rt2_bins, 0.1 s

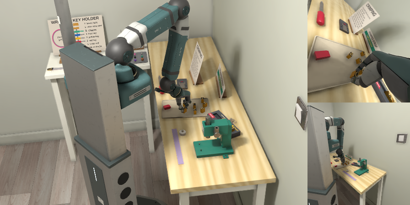R 418 6 48, 1 -8 -100, 100 9 0, 9, tips 15 29 125, 16 61 126, 6 44 69. Base. Camera -763 -1200 1275, 52 64 -57, 74 -67 -7

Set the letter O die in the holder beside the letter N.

0 131 120 133 128 129 123 255 128 128 128 128 128 128 128 128 128 128 128 128
